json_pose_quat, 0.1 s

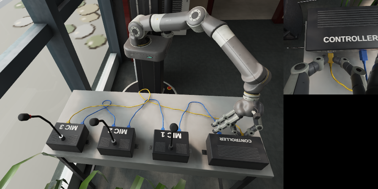R 546 656 51, 46 8 -88, 11 -99 -3, 10, tips 0 -18 174, 30 126 156, 0 15 175, -30 125 157. Base. Camera 1076 400 831, -61 -27 -74, -32 95 -8
{"arm": {"position": [0.546, 0.656, 0.051], "rotation": [0.030, -0.969, -0.049, -0.239], "gripper": 0.010, "thumb": [0.000, -0.018, 0.174], "index": [0.030, 0.126, 0.156], "middle": [0.000, 0.015, 0.175], "ring": [-0.030, 0.125, 0.157]}, "base": [0.000, 0.000, 0.000]}

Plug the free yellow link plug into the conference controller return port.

{"arm": {"position": [0.557, 0.657, 0.047], "rotation": [0.029, -0.969, -0.050, -0.242], "gripper": 0.000, "thumb": [0.000, 0.007, 0.161], "middle": [0.000, -0.023, 0.154], "ring": [-0.030, 0.125, 0.156]}, "base": [0.000, 0.000, -0.001]}
